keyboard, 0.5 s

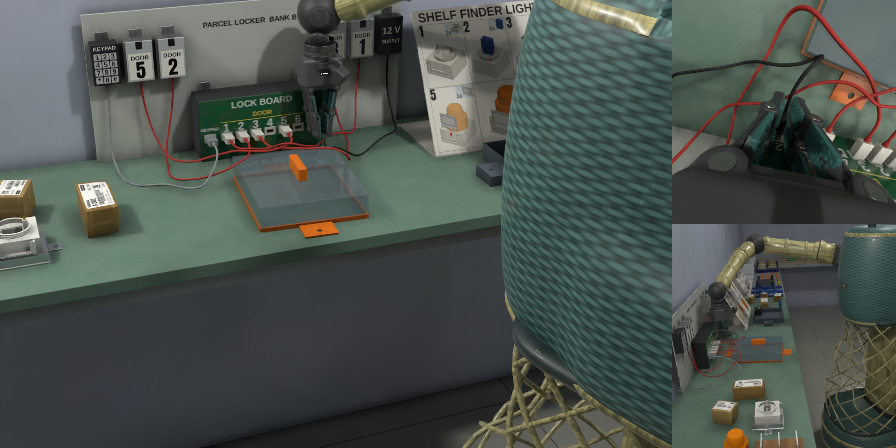R -27 718 1800, 0 100 -2, -94 0 -35, 11. Camera 780, 0 46 89, 100 -1 0

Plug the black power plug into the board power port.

> s2 x11
